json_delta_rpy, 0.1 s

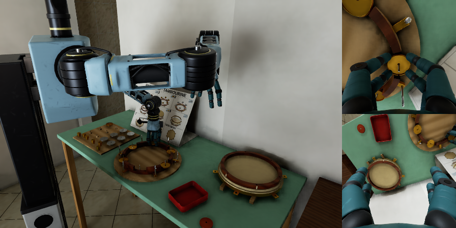R 522 -126 364, 0 0 -100, 0 100 0, 112, tips 19 -66 131, 19 66 131, -19 66 131, -19 -66 131. L 431 187 40, 0 0 -100, 64 77 0, 26, tips 19 20 131, 19 -22 130, -19 -21 130, -19 21 131. Base. Camera 8 -817 651, 43 82 -38, 89 -46 0

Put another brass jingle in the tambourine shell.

{"left": {"position": {"x": -0.6, "y": 0.6, "z": -1.4}, "grip": 0.10}}
